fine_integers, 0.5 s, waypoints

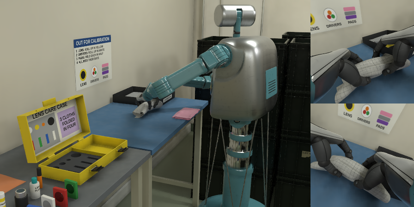R 566 87 865, 7 41 -91, 99 6 10, 35, tips 15 22 124, 21 71 125, 4 72 126. L 562 147 866, 12 -54 -83, -99 -6 -10, 40, tips 14 -20 124, 21 -74 125, 4 -76 125. Base. Camera -713 1868 1462, 55 -79 -26, -82 -57 1
56585,8682,86526,-19350,-21039,-5263,3459,1491,2188,12438,2110,7097,12535,373,7199,12556,56233,14693,86624,19702,-19023,6848,3962,1442,-2049,12443,2127,-7447,12531,423,-7574,12532,0,0,0

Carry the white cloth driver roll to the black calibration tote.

56510,8646,87275,-19360,-21051,-5144,1979,1693,4387,11941,2094,5716,12246,381,6506,12344,56189,14679,87324,19700,-19016,6851,2509,1641,-4142,11934,2027,-6047,12231,422,-6774,12332,27,-19,-2
